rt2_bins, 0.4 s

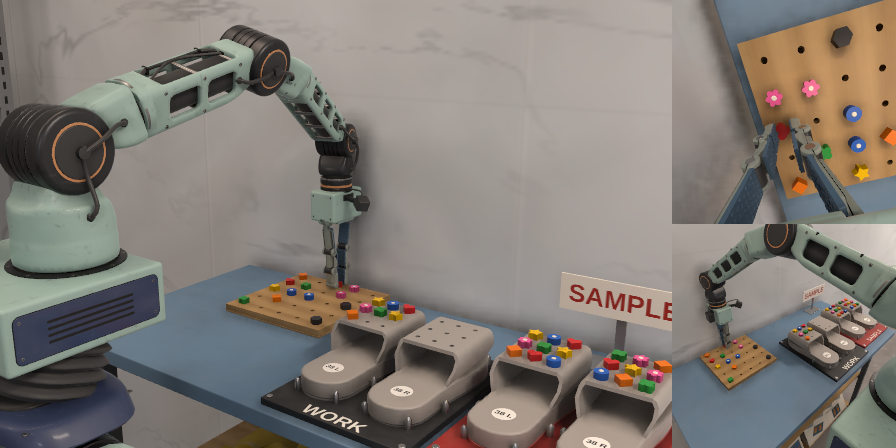R 679 67 41, -1 0 -100, -100 -2 1, 18. Base. Camera -497 -849 536, 76 60 -25, 61 -79 -1

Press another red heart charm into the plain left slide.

0 128 128 137 128 128 128 238 128 128 128
